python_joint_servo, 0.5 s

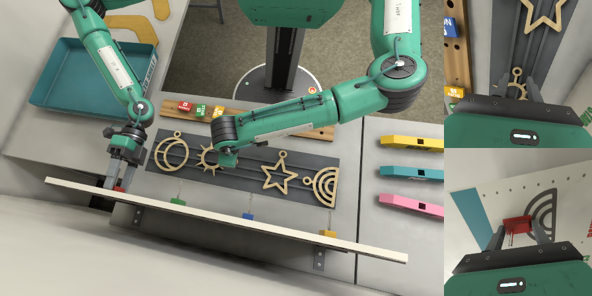R joints 103 56 -116 101 -14 -45 24, 790 -345 254, 100 1 0, 0 0 -100, 59. L joints 96 2 -103 74 99 -78 -19, 613 -95 71, 0 0 -100, 100 1 0, 38. Torso joints 618. Base. Camera 822 22 837, -29 -20 -94, -21 97 -14
right.servo_j([1.789, 0.982, -2.024, 1.769, -0.244, -0.789, 0.422])
right.gripper.move(0.059)
left.servo_j([1.667, 0.034, -1.806, 1.294, 1.727, -1.368, -0.325])
left.gripper.move(0.038)
torso.move(0.618)
base.move(0.000, 0.000, 0.000)

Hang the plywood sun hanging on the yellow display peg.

right.servo_j([1.791, 0.985, -2.024, 1.774, -0.246, -0.792, 0.420])
right.gripper.move(0.063)
left.servo_j([1.619, 0.018, -1.851, 1.279, 1.700, -1.311, -0.321])
torso.move(0.616)
